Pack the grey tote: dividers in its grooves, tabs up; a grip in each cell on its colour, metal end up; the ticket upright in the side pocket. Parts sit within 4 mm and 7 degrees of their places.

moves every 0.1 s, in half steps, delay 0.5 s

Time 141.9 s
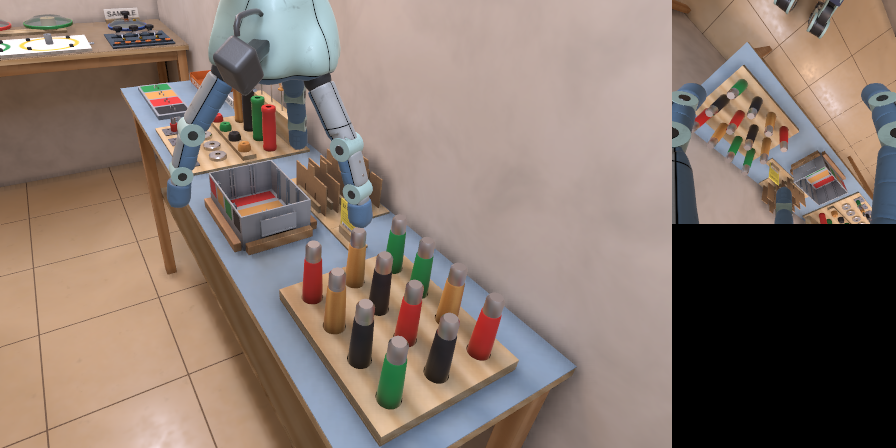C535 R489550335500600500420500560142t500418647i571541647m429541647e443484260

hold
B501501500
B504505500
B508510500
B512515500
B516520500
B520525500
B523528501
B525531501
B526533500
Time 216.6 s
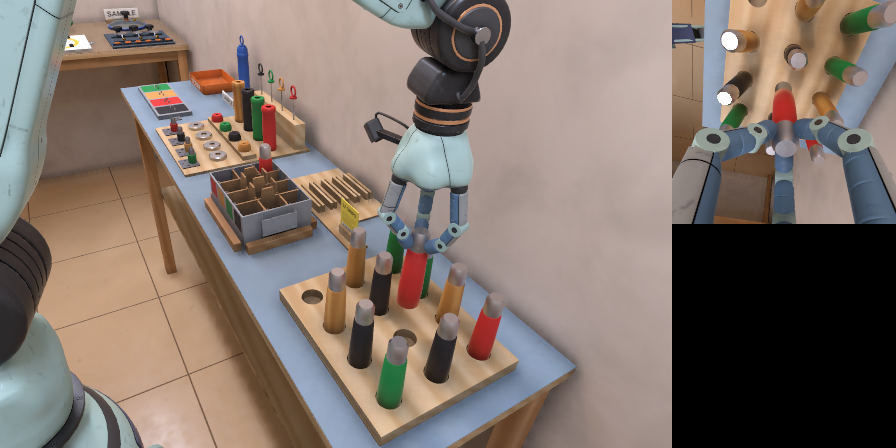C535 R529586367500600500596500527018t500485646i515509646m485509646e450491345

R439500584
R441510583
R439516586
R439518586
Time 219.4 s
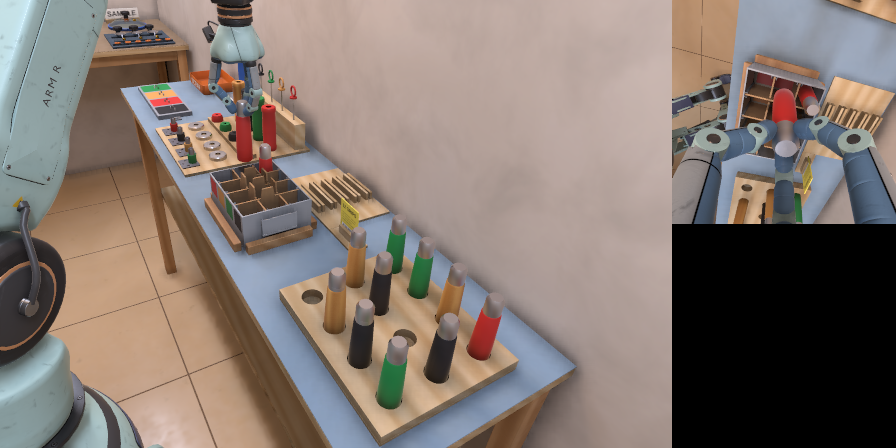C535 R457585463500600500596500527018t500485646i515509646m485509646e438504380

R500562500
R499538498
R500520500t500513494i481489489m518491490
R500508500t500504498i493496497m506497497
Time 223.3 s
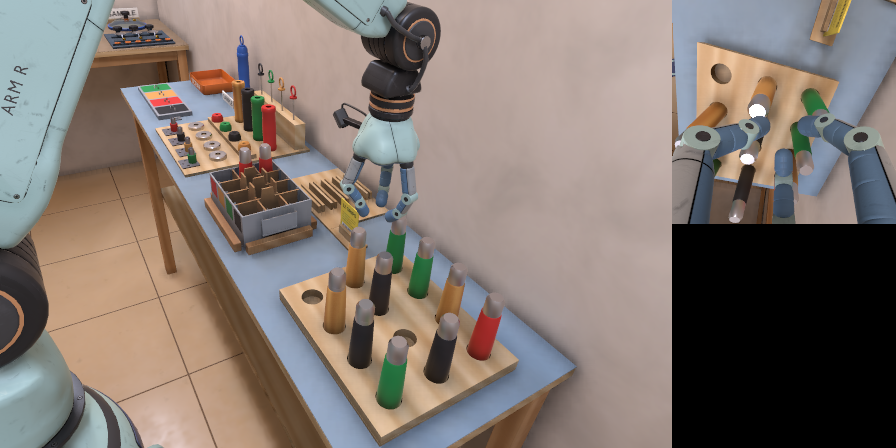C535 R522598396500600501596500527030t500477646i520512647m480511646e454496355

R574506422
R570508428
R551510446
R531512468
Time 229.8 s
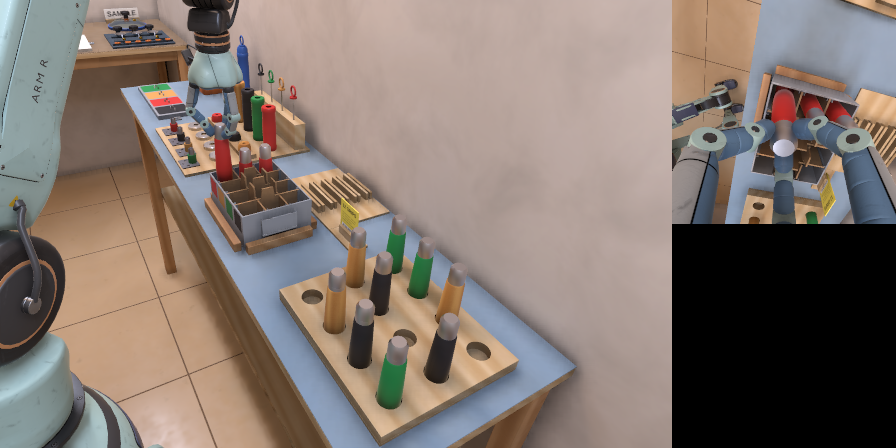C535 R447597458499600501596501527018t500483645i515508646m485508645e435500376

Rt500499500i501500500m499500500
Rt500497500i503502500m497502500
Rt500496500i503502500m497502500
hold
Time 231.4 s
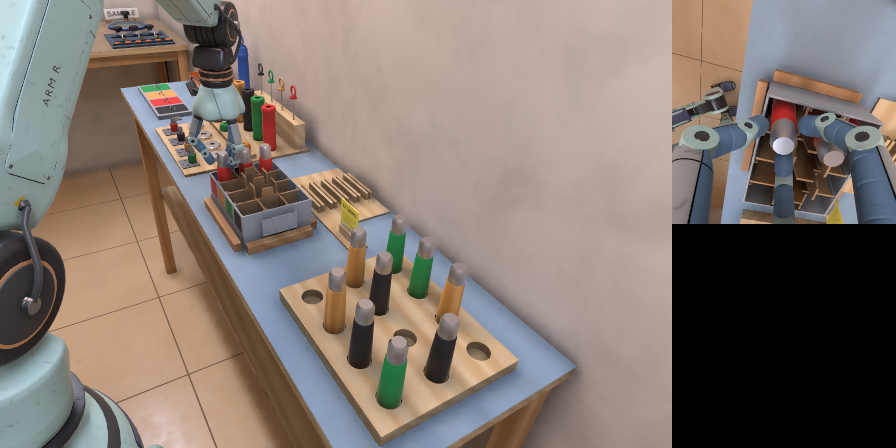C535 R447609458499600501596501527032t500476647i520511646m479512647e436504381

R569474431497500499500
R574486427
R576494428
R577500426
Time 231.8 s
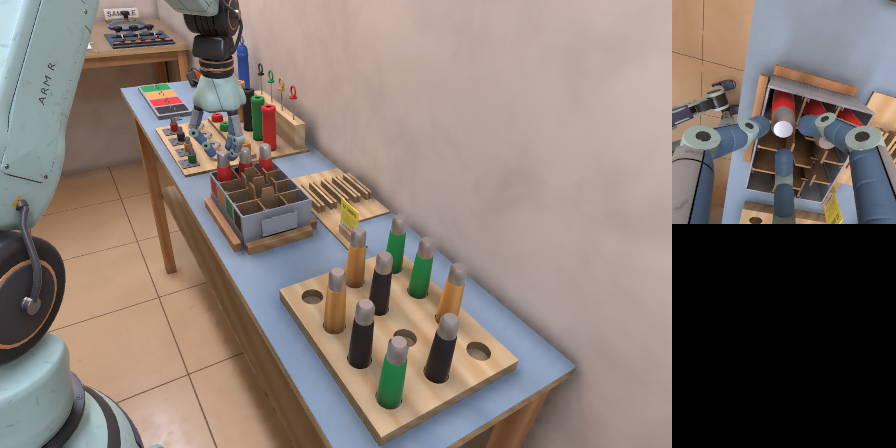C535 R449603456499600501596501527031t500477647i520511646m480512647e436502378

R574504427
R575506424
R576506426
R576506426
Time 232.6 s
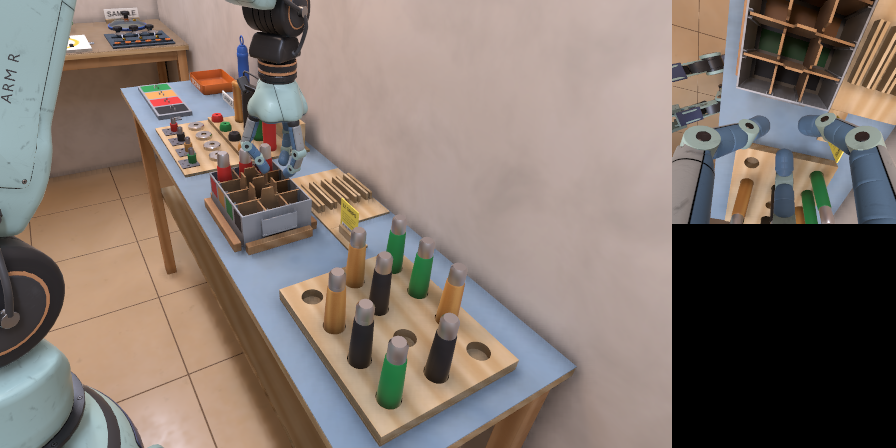C535 R480597426499600501596501527031t500477647i520511646m480512647e441493359

R569510433
R552512449497500497500
R530512470
R510508488
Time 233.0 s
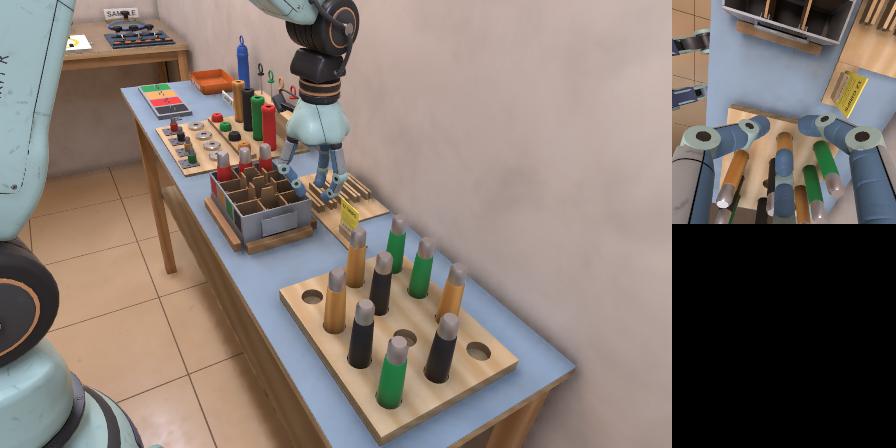C535 R497598410499600501596501527031t500477647i520511646m480512647e445492355

R503502497500500500500
hold
hold
R500520500
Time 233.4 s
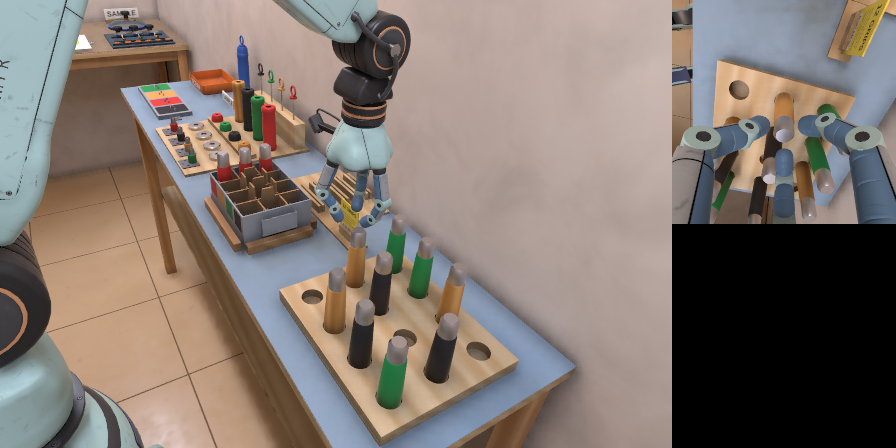C535 R511600397499600500596501527031t500477647i520511646m480512647e450493353

R500538500t500505500i496498501m505497500
R500538500i492496501
R500528500t500505500i496498500m505497500
Rt500505500i495497500m505497500
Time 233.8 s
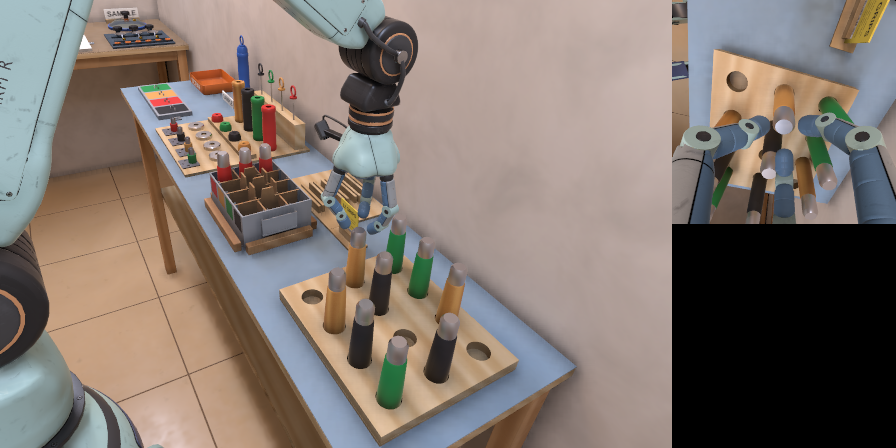C535 R513601395500600500596500527031t500477647i520511646m480512647e450494353

R500504500t500507497i491495495m509495495
Rt500513493i482490489m517490489
Rt500515491i480489487m519489487
Rt500512494i484491491m515491491
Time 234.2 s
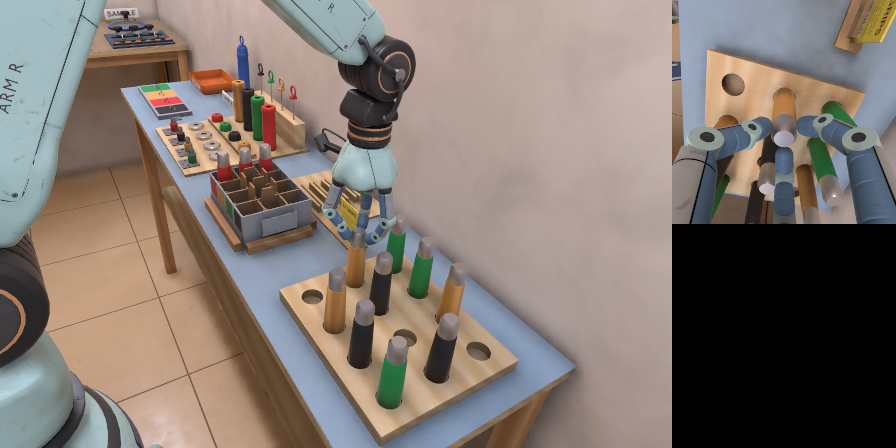C535 R513607395500600500596500527024t500480647i518510647m483510647e453495355

Rt500512494i484491491m516491491
R500498500
R500484500
R498468505
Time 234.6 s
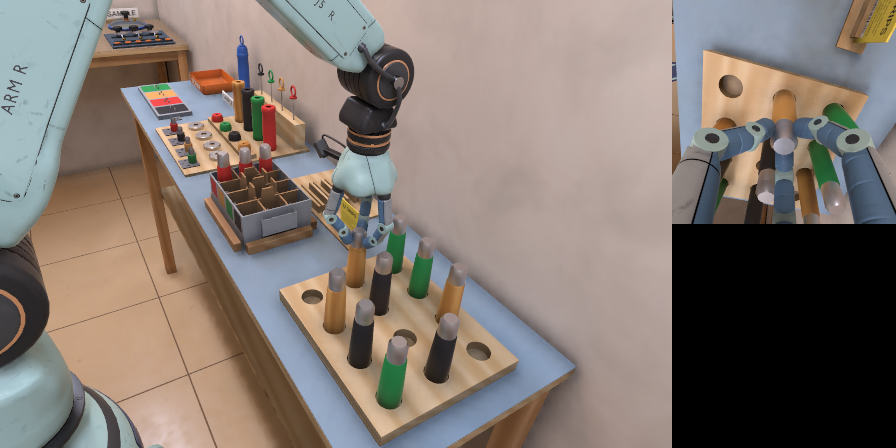C535 R513609395500600500596500527019t500482647i515509647m485509646e453496356

R485452524
R471444549
R460450565t500513494i483490490m517490490
R452460579t500515492i481488488m519489488
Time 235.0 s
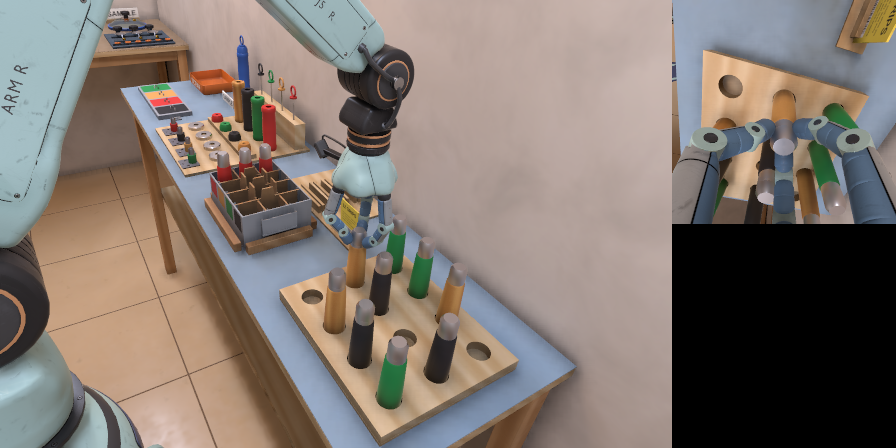C535 R513609395500600500596500527018t500483646i515509646m485509646e453496355

R448470587t500517491i479487486m522488486
R447474589t500518490i478487485
R448476587
R448478587t500518491
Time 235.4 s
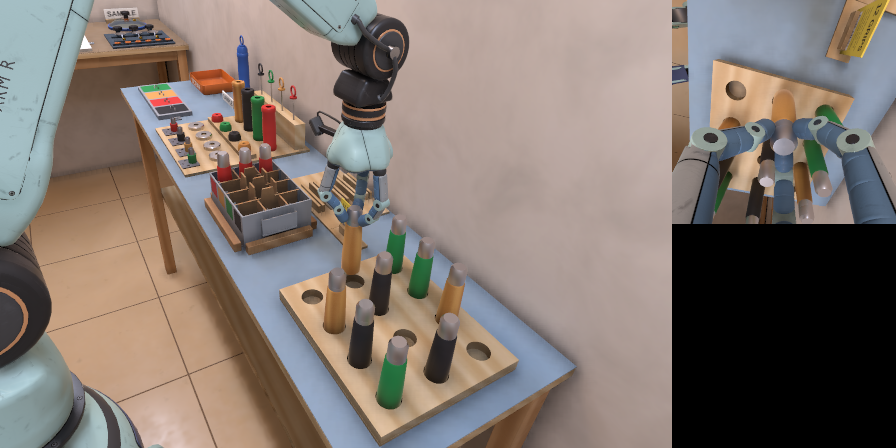C535 R510600400500600500596500527018t500483646i515509646m485509646e449493354

R448482587
R447482589
R447482589
R448482587
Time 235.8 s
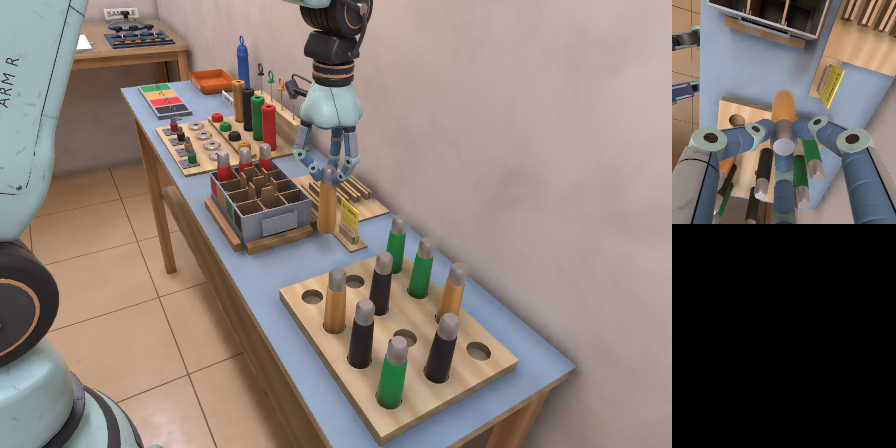C535 R498592418500600499596500527018t500483646i515508646m485509646e446494358

R449484584
R453488576
R463496558
R479502535
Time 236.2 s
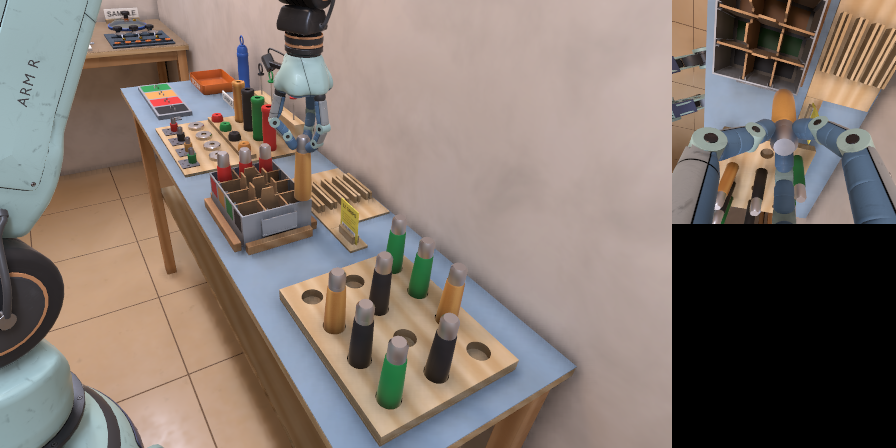C535 R487588437500600499596500527018t500483646i515509646m485509646e445497366

R491502516
hold
hold
hold
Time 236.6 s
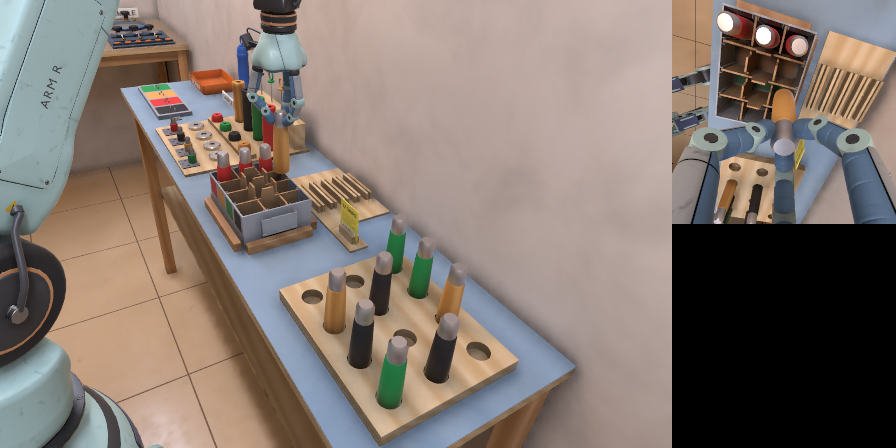C535 R475584455500600499596500527018t500483646i515509646m485509646e444502376

hold
R500524500502500499500
R500550500
R500574500
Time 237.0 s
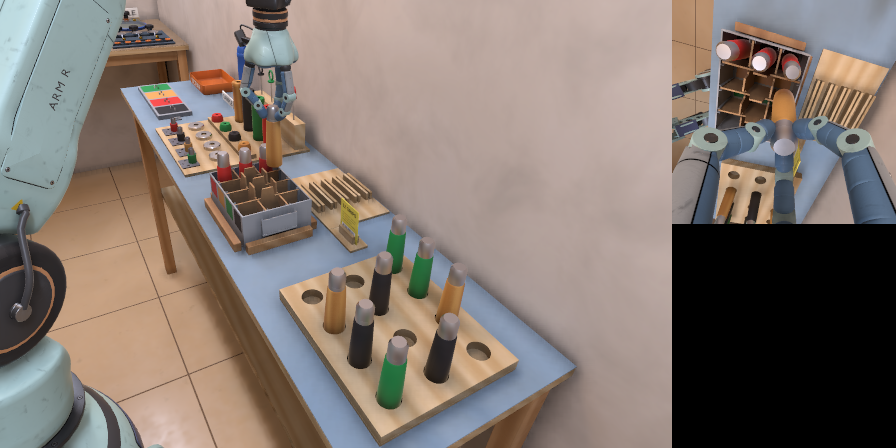C535 R472585460500600500596500527018t500483646i515509646m485509646e443505379

R500586500
R500582500
R500562500
R499540498
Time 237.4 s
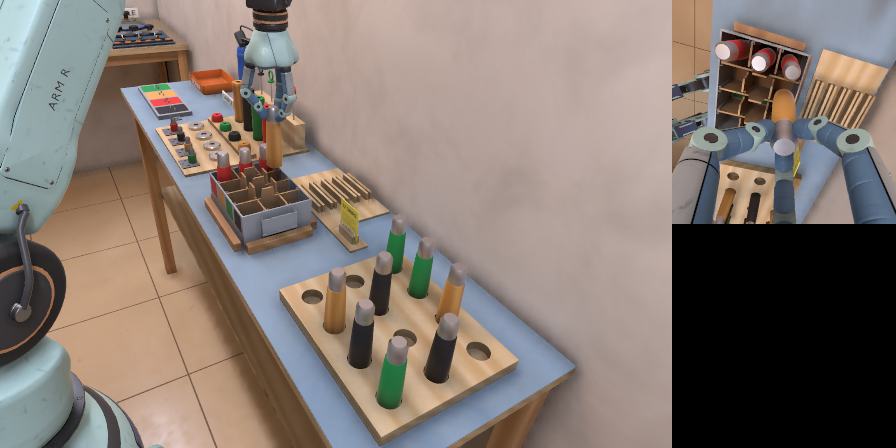C535 R472587460500600500596500527018t500483646i515509646m485509646e443505379

R500520500t500513493i483489490m517490490
R500508500t500505498i494496497m506497497
Rt500499500i501501500m499501500
Rt500497500i502502500m497502500
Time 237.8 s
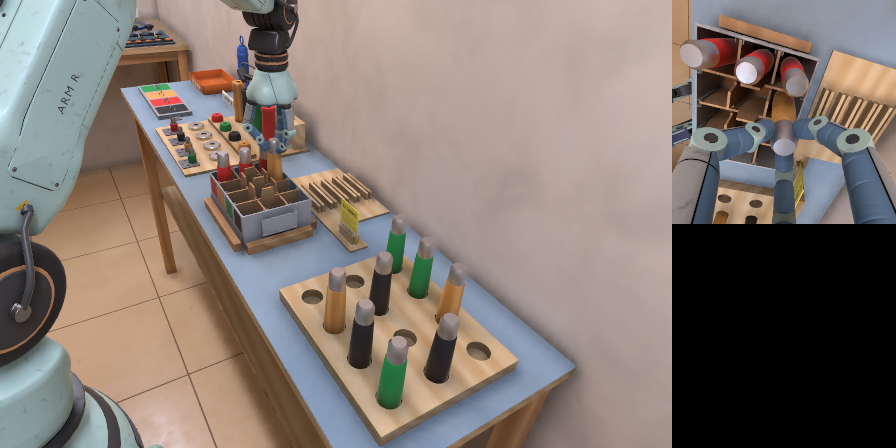C535 R472603460500600500596500527018t500483646i515509646m485509646e445508383

Rt500496500i503502500m497502500
hold
Rt500499500i502501500m498501500
Rt500499500i502501500
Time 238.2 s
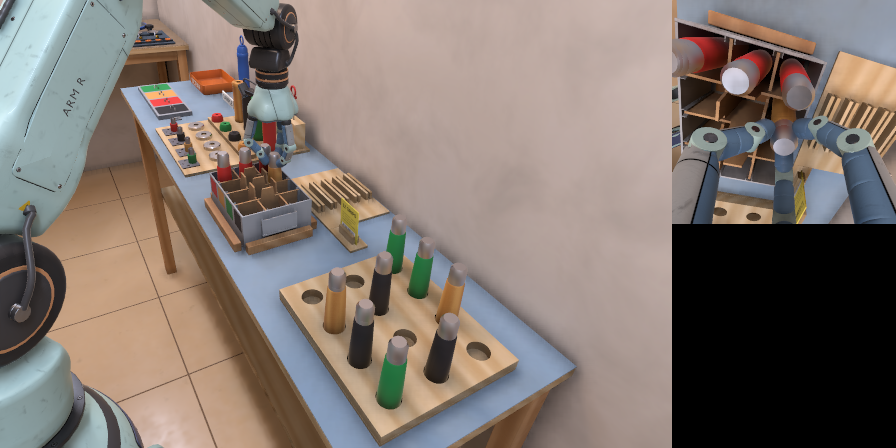C535 R472609460500600501596500527019t500482646i515508646m485509646e446510384

hold
Rt500498500m499500500
hold
hold
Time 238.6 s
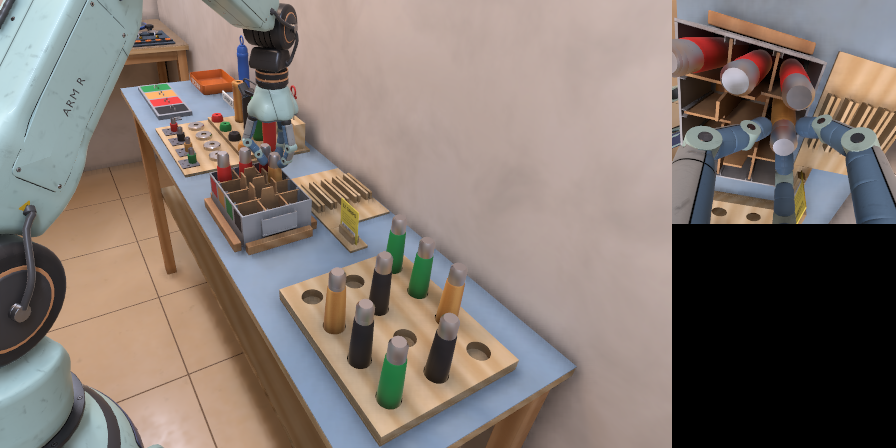C535 R472609460500600501596500527027t500478646i519511647m481511646e445510384

hold
R499484498
R502466493
R509450467
R521442439
R531454415
R533474401
R533488397
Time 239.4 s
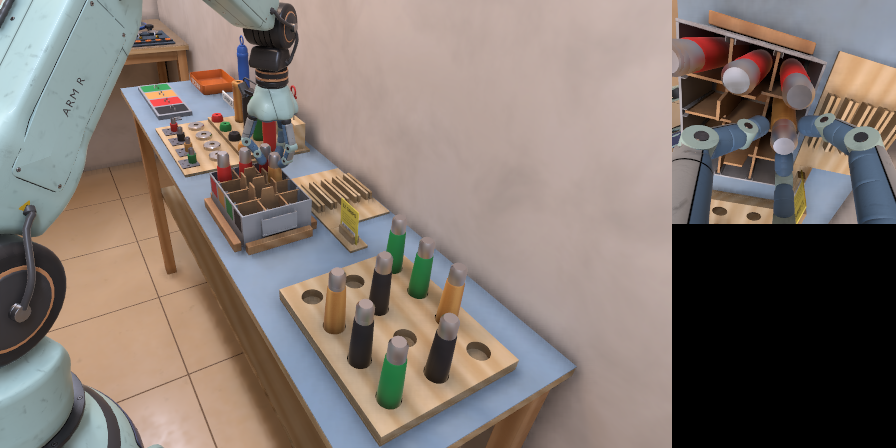C535 R472608459500600501596500527030t500476646i520512647m480511646e445509384

R535496396
R536502398
R535504396
R535504396
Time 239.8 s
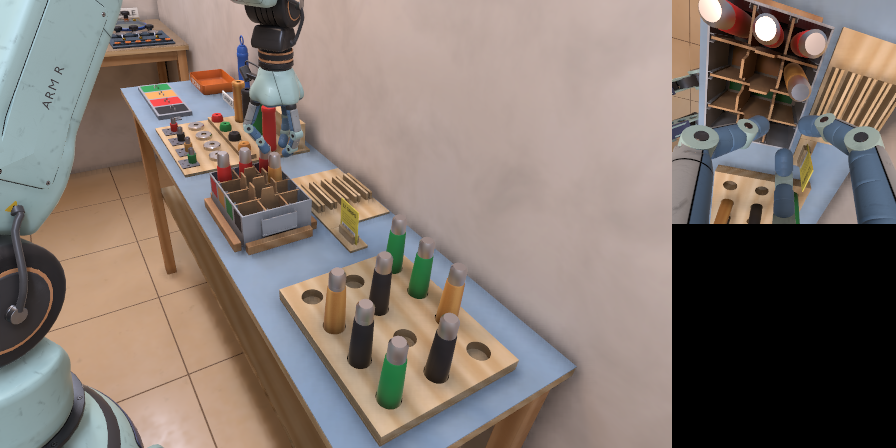C535 R476598448500600501596500527030t500476646i520512647m480511646e444501373

R536504398
R535506396
R535506396
R537506395
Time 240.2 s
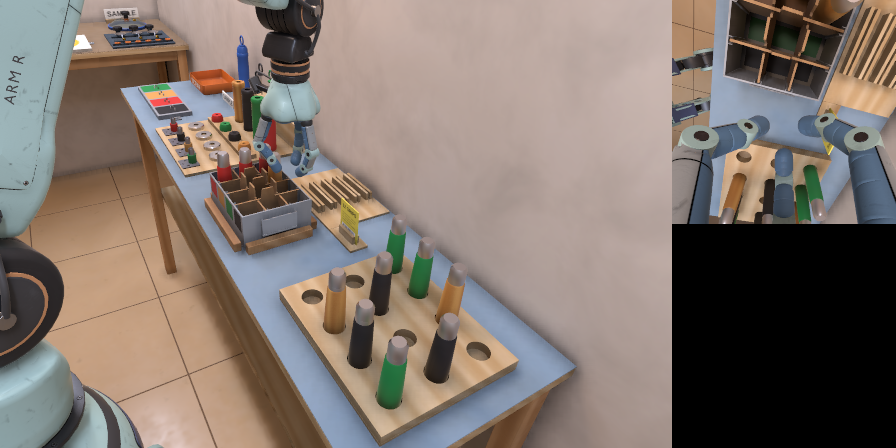C535 R484596426500600501596500527030t500476646i520512647m480511646e442493359

R536506398
R534508401
R533510403
R526512429
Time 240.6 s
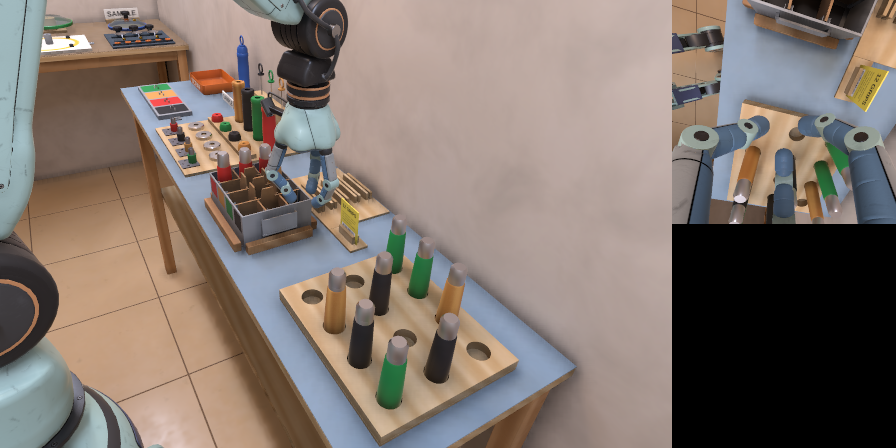C535 R492597403500600501596500527030t500476646i520512647m480511646e440489349

R515512459
R507508483496500499500
hold
R500500500
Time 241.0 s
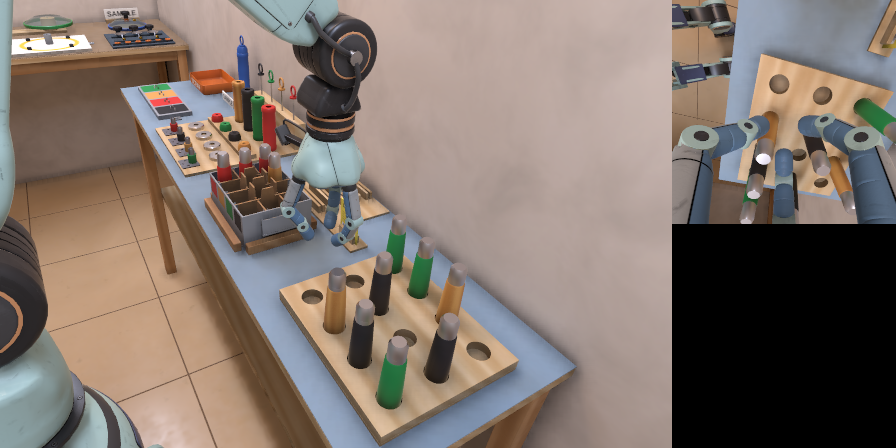C535 R500599381500600501596500527030t500476646i520512647m480511646e438487344

hold
R500504500
R500520500
R500536500t500505500i496497500m504498500
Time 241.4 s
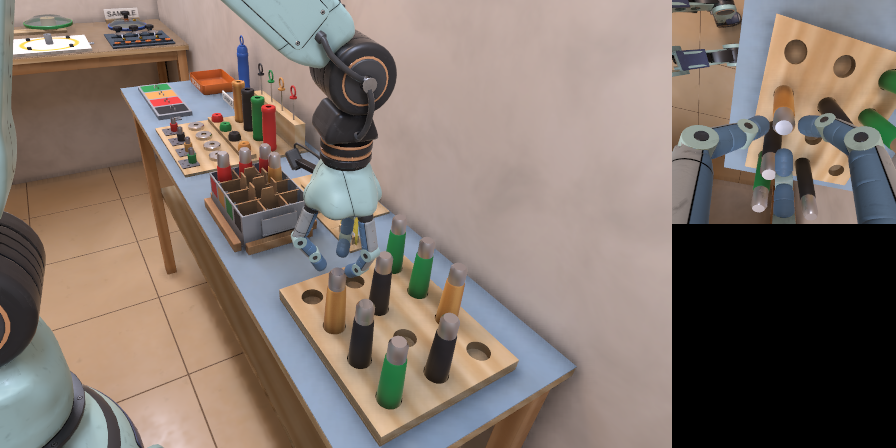C535 R504601370500600500596500527030t500476646i520512647m480511646e438487343

R500536500t500509500
R501526502t500504500i496497500
R500514500t500504500i495498500m504498500
Rt500502499i495497498m504497498
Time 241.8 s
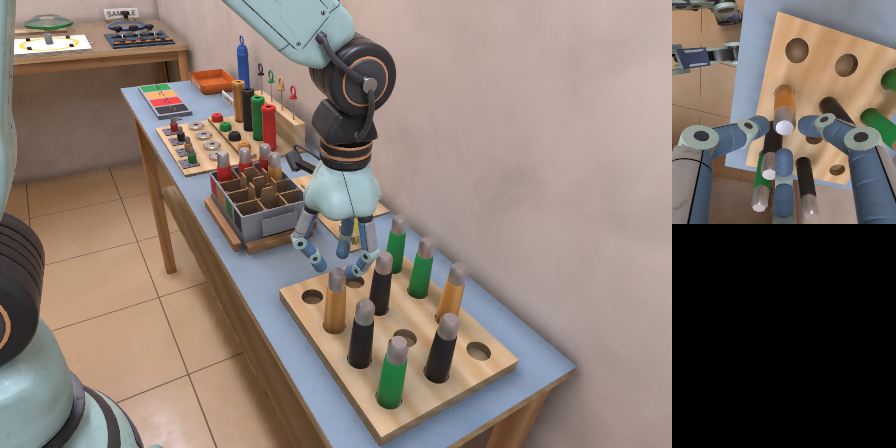C535 R504602370500600500596500527030t500476646i520512647m480511646e439487343

Rt500510495i486493492m513492493
Rt500517491i478488486m521488487
Rt500518490i477487484m523488485
R500500500i478487486
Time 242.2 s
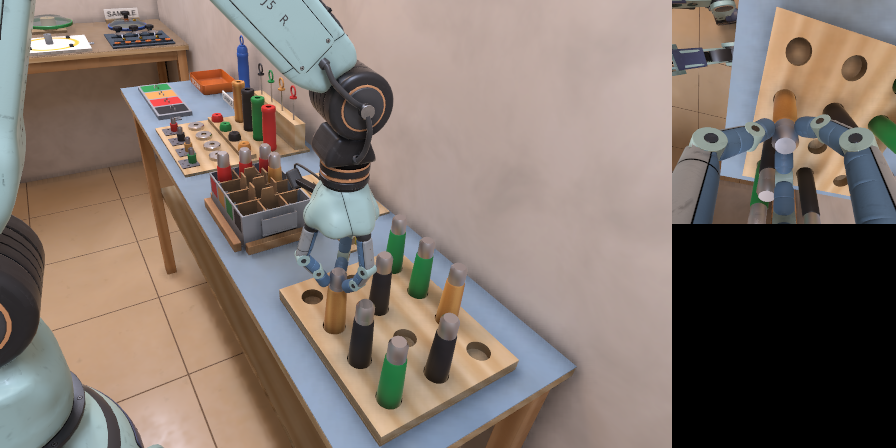C535 R504609370500600499596500527022t500482646i517509647m483510647e443489345

R500498500t500517491
R500484500m522488486
R498466507
R483458536
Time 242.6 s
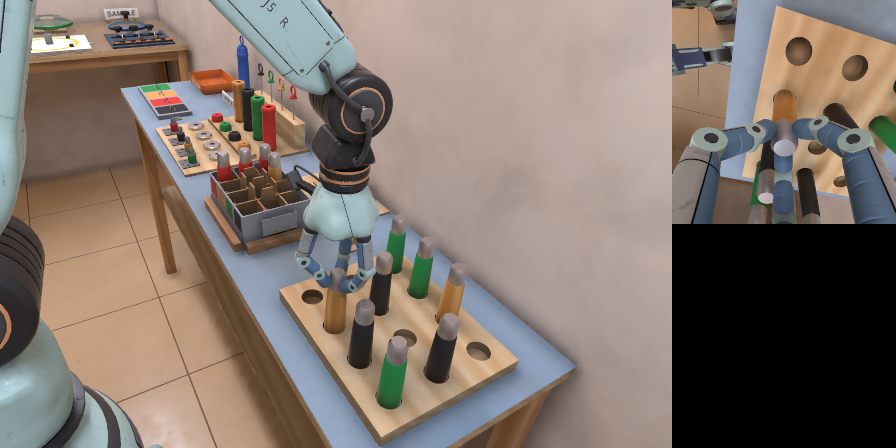C535 R504609370500600499596500527018t500484645i515509646m484508646e443489345

R469458566
R457462588
R455468595i478486485m523491487
R455472595
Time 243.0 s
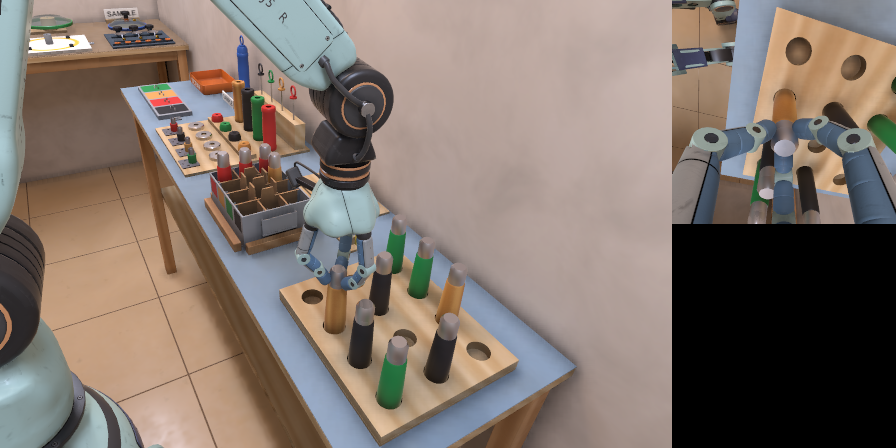C535 R504606370500600499596500527018t500484645i515509646m485508645e442489345

R456472597
R455472599
R455474599
R455476599
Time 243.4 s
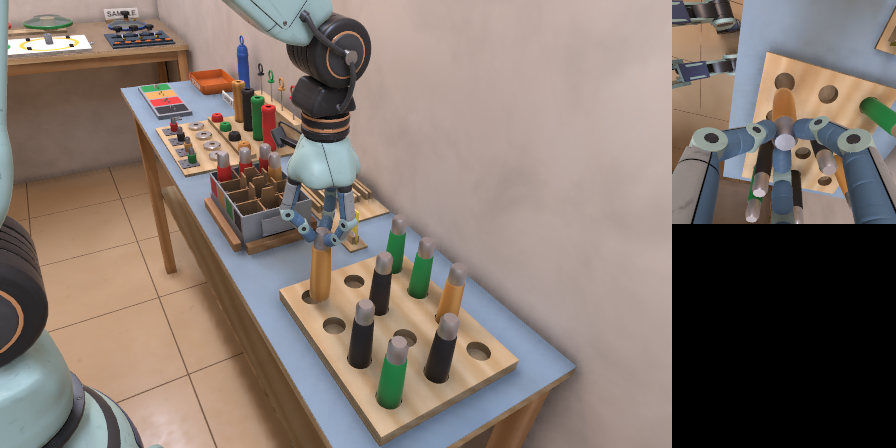C535 R497598384500600499596500527018t500484645i515509646m484507645e437487344

R454476597
R454474597
R454474597
R454478597i478485485m523492487
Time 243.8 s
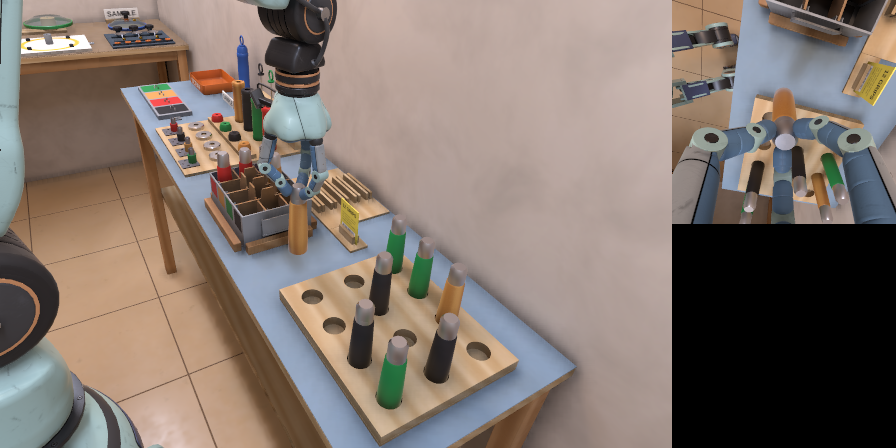C535 R487592405501600499596500527018t500484645i515509646m485507645e436488347

R452480598
R455486595
R459492587
R470504564
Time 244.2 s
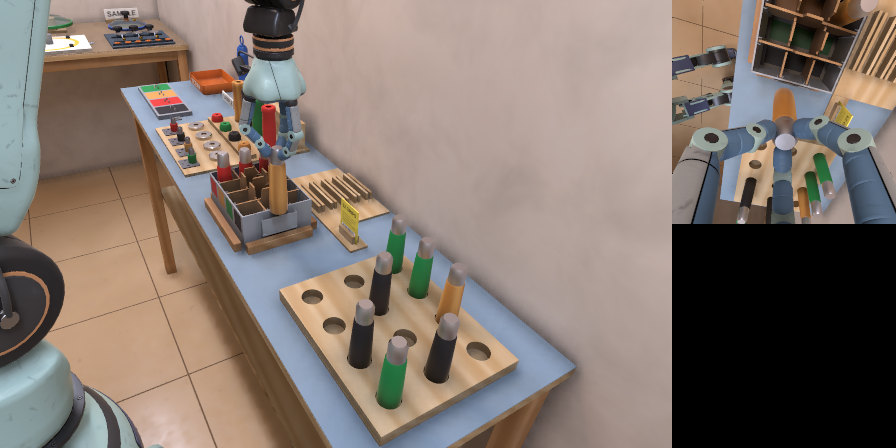C535 R477586426500600499596500527018t500484645i515509646m485507645e438490354

R483514536
R493512515
hold
hold
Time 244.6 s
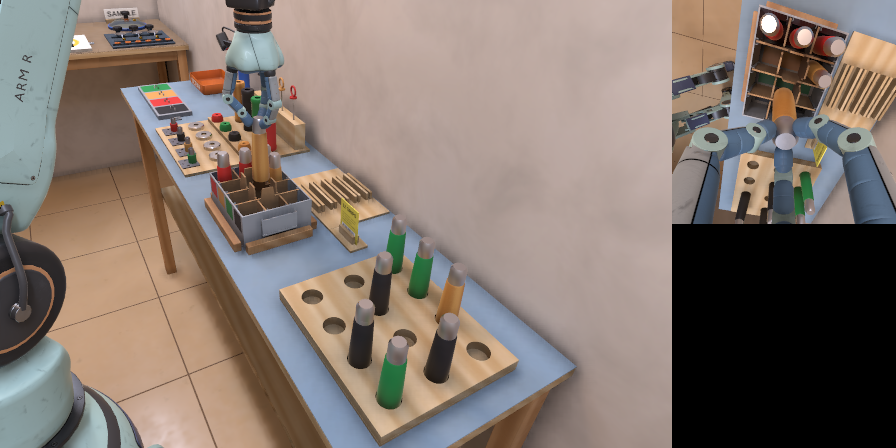C535 R466582447500600499596500527018t500484645i516508646m485508645e439495366

hold
R499516498504500501500
R497538497508500499500
R499566496
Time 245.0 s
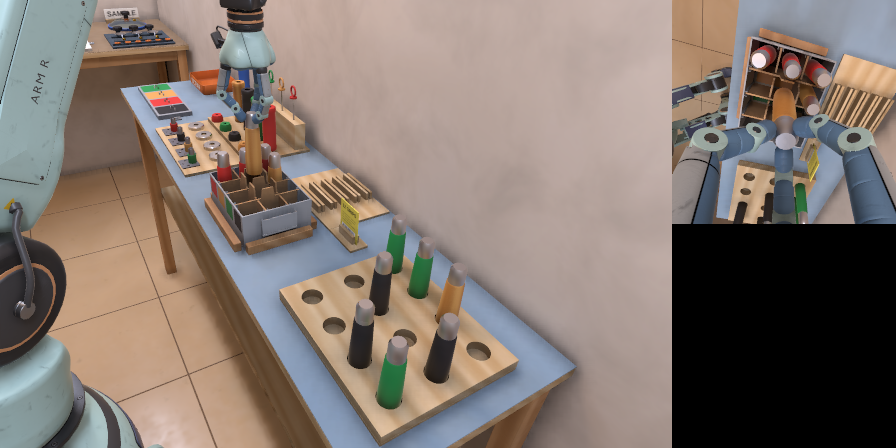C535 R463585454500600499596500527018t500484645i517508646m486508645e439499373

R499584498
R500582500
R500562500
R499538498i476487484m521491488
R499522498t500513494i481490489m516493492
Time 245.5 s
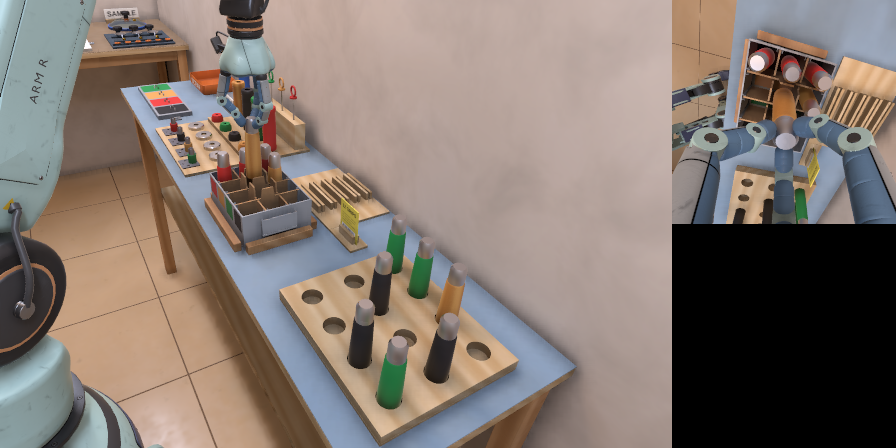C535 R462588454500600502596499527018t500484645i517508646m486508645e439499372

Rt500504498i493496497m506498498
Rt500499500i501500500m499500500
Rt500497500i503501500m498501500
R500500500t500496500i503501500m497502500
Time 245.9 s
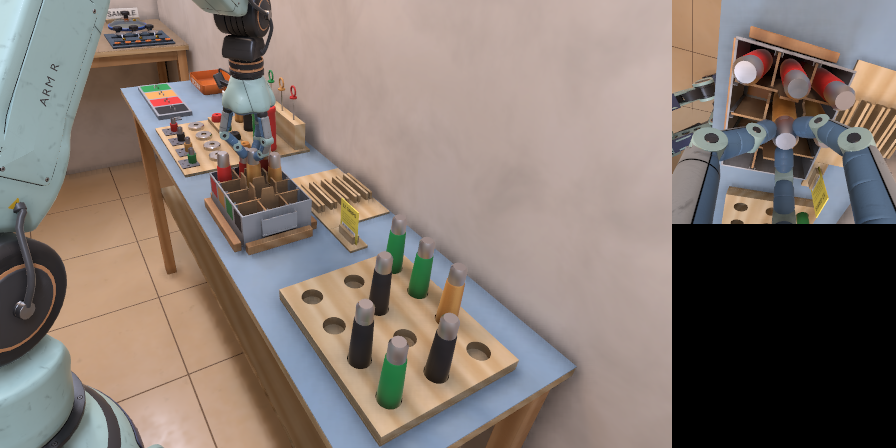C535 R462605454500600503596499527018t500484645i517508646m486508645e440502377

hold
hold
Rt500498500i501501500m498501500
Rt500498501i500502500
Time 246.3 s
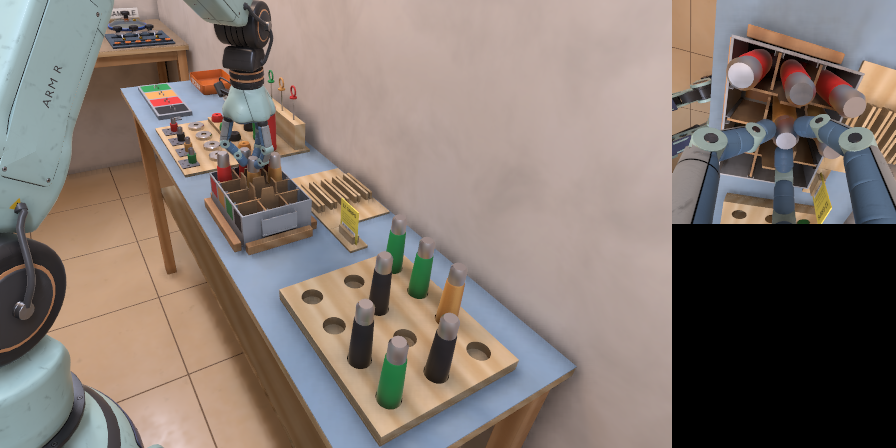C535 R462607453500600503596499527020t500483646i518509647m485509646e441503378

Rt500498501i500502500m498501501
Rt500498501
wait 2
R502484499
R506470494
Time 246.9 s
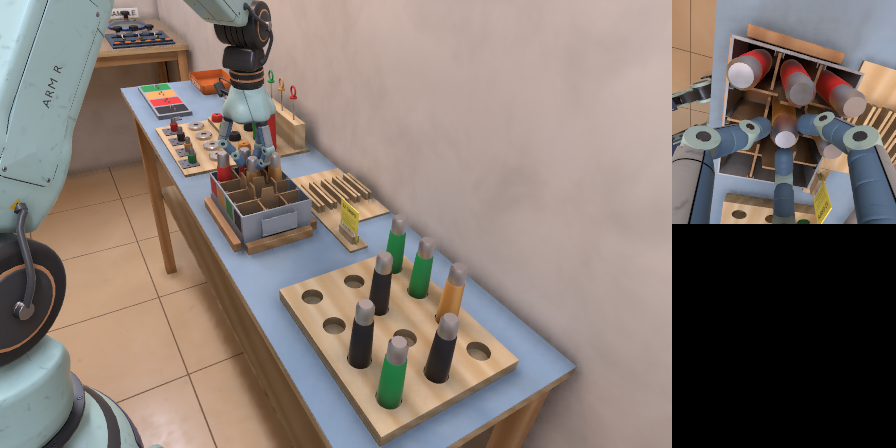C535 R462607453500600503596499527029t500478646i521511647m481511646e441503378

R528462473
R553464451
R568474435498500501500
R574484429
R576492428
R576496428
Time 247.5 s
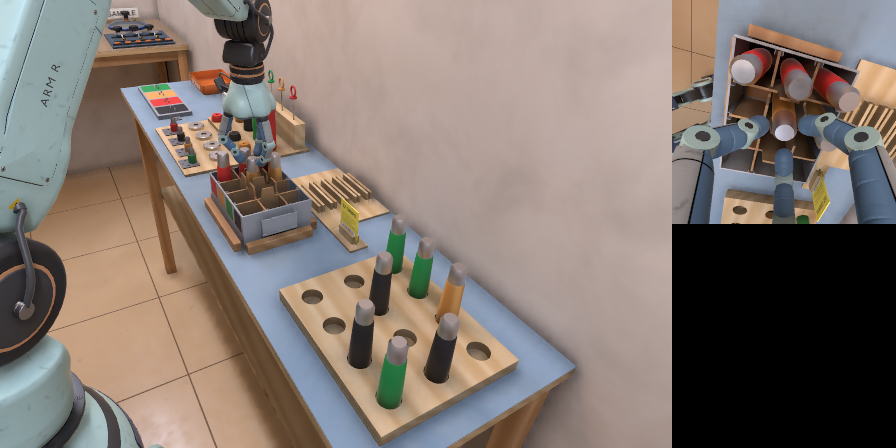C535 R463604453500600503596499527031t500476647i521512647m480512647e440502376

R576500428
R576502428497500499500
R576502428
R576502428
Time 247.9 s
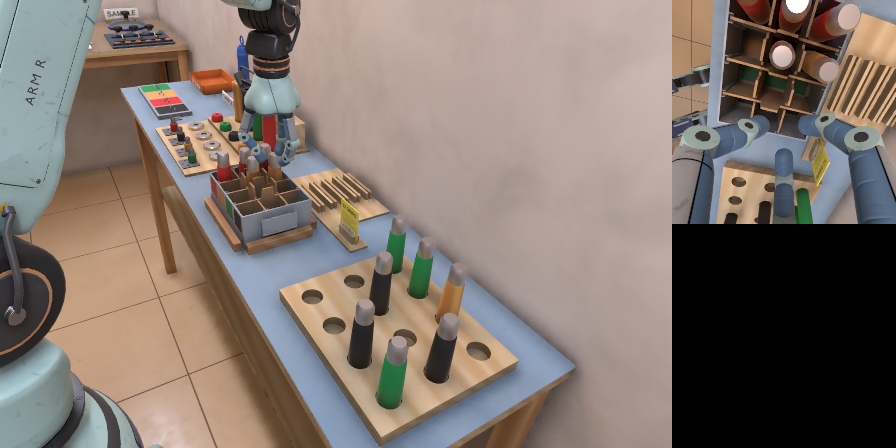C535 R477598440500600503596499527031t500476647i521512647m480512647e443497368

R576502426
R576502428
R576502428497502499500
R578502427
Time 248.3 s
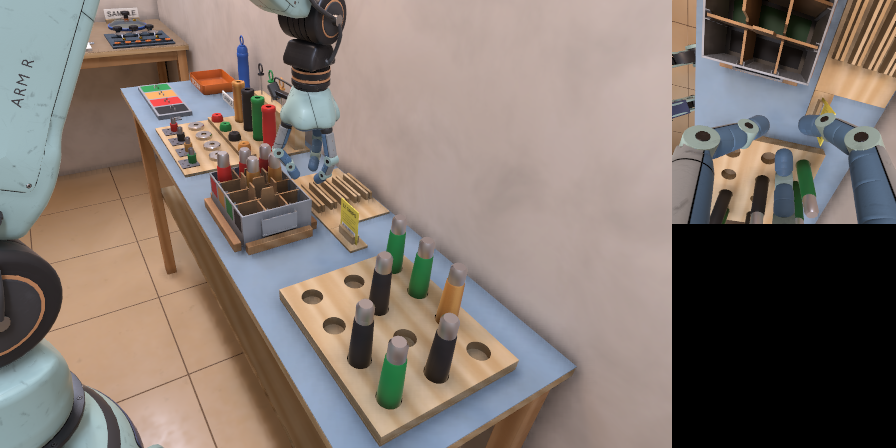C535 R493598425500600502596499527031t500476647i521512647m480512647e446495361

R578502427497500499500
R576502428
R574502429
R576502428
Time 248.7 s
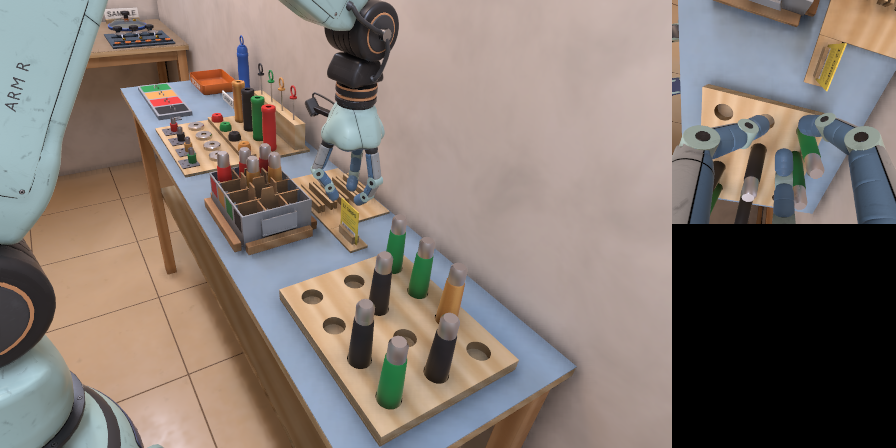C535 R510598409500600502596500527031t500476647i521512647m480512647e451496358

R576506428497500499500
R568508435
R551508452
R530510472
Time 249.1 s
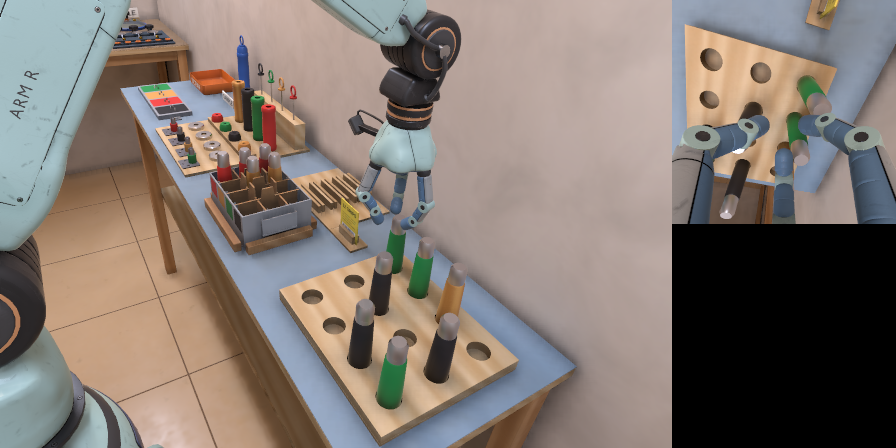C535 R527599394500600501596500527031t500476647i521512647m480512647e459498355

R512508487
R503502497
hold
hold
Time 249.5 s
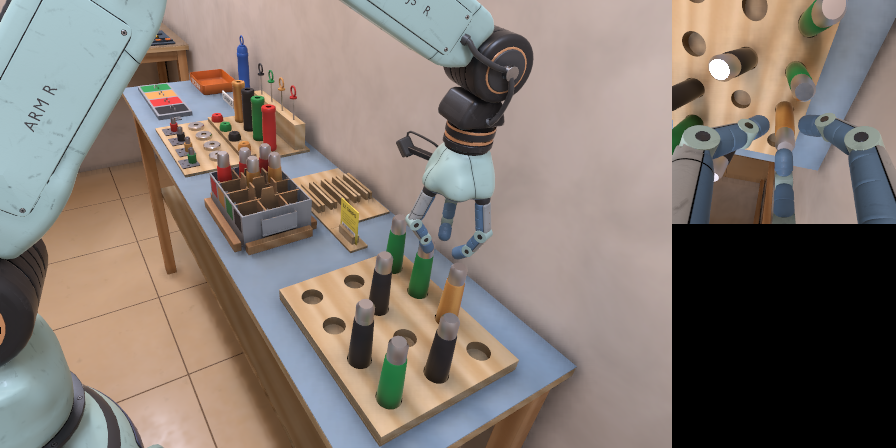C535 R544600379500600500596500527031t500476647i521512647m480512647e468502352

R500520500
R500538500t500505500i495497500m505497500
R500538500
R500528500t500505500i495497500m505497500
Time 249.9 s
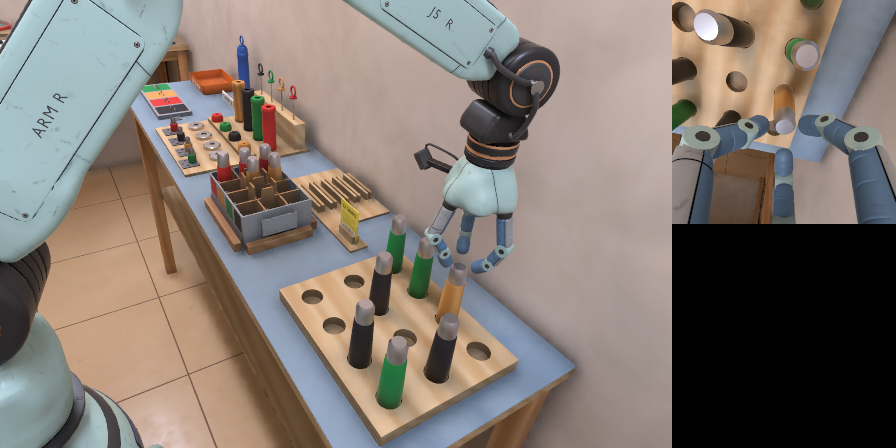C535 R548601375500600500596500527031t500476647i521512647m480512647e471504351

R498514501t500505500i495497500m505497500
Rt500504498i494497497m505497497
Rt500511494i485492491m514492491
Rt500517491i478487485m522487485
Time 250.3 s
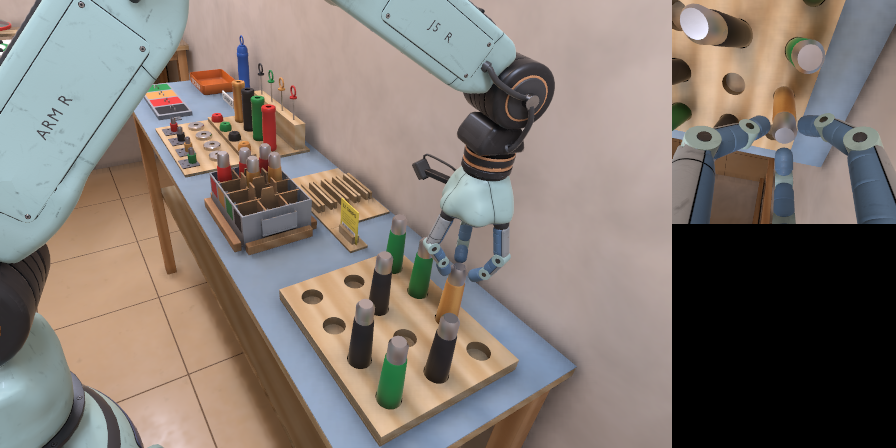C535 R548606375500600500596500527027t500479647i519511647m482511647e472505352

Rt500518491i477487485m523488485
hold
R500496500t500517491i477487485
R502482499
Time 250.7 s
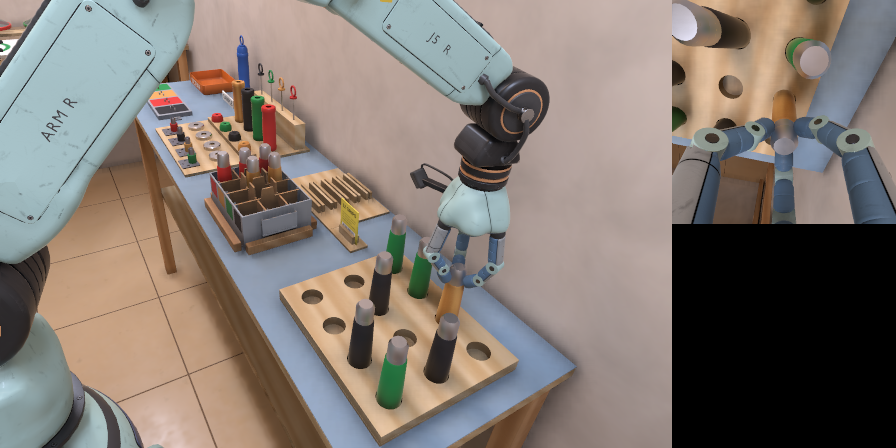C535 R547609375500600500596500527020t500482647i516509647m484509647e473506352

R500464500t500517491
R497436503
R494414506
R485400512
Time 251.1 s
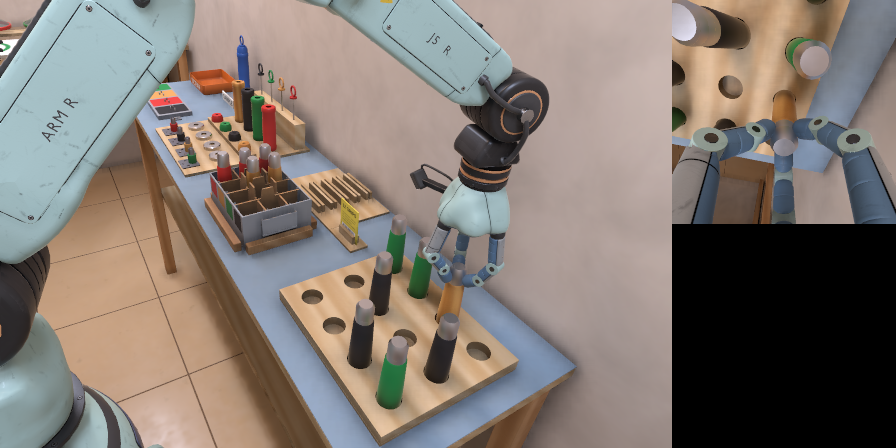C535 R547609375500600500596500527018t500483646i515509646m485508646e473506352

R473400520
R457410534
R443424544
R432444554
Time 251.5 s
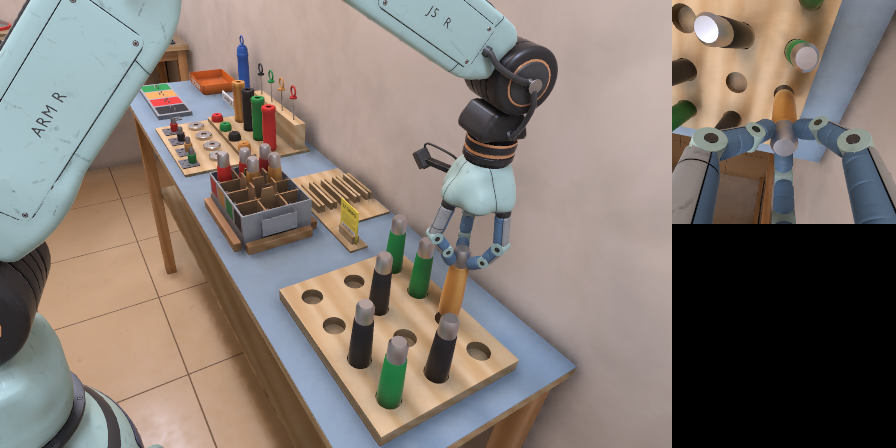C535 R547599375501600500596499527018t500483646i515509646m485508646e470504351

R424462561
R419484565
R417496566
R417506566
